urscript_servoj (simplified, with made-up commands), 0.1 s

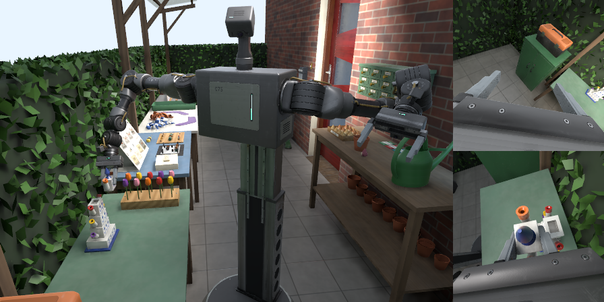R joints 63 98 -112 107 -8 12 -121, 347 -535 296, 51 38 -77, 60 -80 0, 39. L joints 110 136 -66 138 -66 27 -80, 251 524 618, 81 -23 -54, -21 -97 10, 110. Torso joints 930. Base. Camera 1070 569 890, -79 -51 -35, -54 84 -2
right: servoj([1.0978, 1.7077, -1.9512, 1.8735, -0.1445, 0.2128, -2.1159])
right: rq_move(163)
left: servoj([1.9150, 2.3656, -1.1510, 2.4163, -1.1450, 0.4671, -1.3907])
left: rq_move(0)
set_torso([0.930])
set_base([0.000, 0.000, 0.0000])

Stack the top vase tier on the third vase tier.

right: servoj([1.1070, 1.6439, -1.9181, 1.7652, -0.1758, 0.2674, -2.0948])
right: rq_move(186)
left: servoj([1.9148, 2.3627, -1.1523, 2.4169, -1.1446, 0.4642, -1.3884])
set_base([0.000, 0.000, 0.0002])
